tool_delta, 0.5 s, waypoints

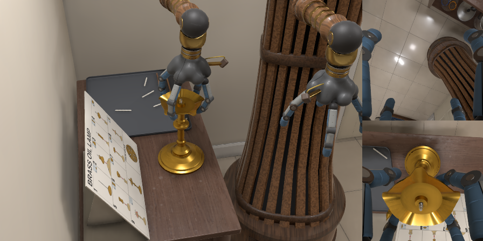R 10 890 1170, -9 100 -1, -52 -5 -85, 123, tips 0 -67 178, 48 -1 177, 3 75 179, -81 -4 179. L 403 845 1007, 0 100 0, -99 0 15, 195, tips 0 110 179, 110 0 179, 0 -110 179, -110 0 179. Base. Camera 1134, 0 63 77, 100 0 0

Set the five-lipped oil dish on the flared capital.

R501500498500500500543t500475500i545501502m497519500r487504499 L500500500500500500500 B500500500
